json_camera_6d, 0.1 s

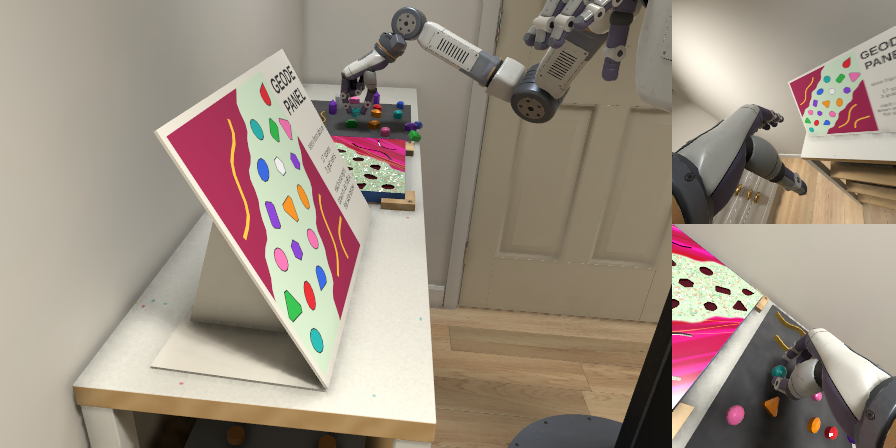R 48 -273 1301, -5 89 46, -99 -11 11, 8, tips 15 30 124, 16 62 126, 6 44 64, -10 41 57, -21 41 52. L 248 -176 566, -34 89 30, 86 16 49, 96, tips 15 12 123, 21 -106 124, 4 -106 125, -13 -107 122, -28 -104 102. Base. Camera 1257, 2 -89 -45
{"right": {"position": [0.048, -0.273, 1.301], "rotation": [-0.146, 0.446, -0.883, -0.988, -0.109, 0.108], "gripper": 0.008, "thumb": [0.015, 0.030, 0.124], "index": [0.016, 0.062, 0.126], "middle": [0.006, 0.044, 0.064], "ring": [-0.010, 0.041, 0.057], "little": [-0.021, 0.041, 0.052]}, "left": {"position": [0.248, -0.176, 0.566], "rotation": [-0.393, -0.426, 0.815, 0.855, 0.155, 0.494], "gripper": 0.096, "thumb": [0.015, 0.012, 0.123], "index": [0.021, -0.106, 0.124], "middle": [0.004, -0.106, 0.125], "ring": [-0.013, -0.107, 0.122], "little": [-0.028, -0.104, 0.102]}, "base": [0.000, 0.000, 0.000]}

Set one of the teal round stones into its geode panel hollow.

{"right": {"position": [0.005, -0.249, 1.251], "rotation": [-0.111, 0.449, -0.887, -0.993, -0.093, 0.078], "gripper": 0.000, "thumb": [0.016, 0.044, 0.121], "index": [0.017, 0.050, 0.122], "middle": [0.006, 0.045, 0.063], "ring": [-0.010, 0.041, 0.057], "little": [-0.021, 0.040, 0.052]}, "left": {"position": [0.248, -0.176, 0.566], "rotation": [-0.393, -0.427, 0.814, 0.855, 0.155, 0.494], "gripper": 0.096, "thumb": [0.015, 0.012, 0.123], "index": [0.021, -0.106, 0.124], "middle": [0.004, -0.106, 0.125], "ring": [-0.013, -0.107, 0.122], "little": [-0.028, -0.104, 0.102]}, "base": [0.000, 0.000, -0.001]}
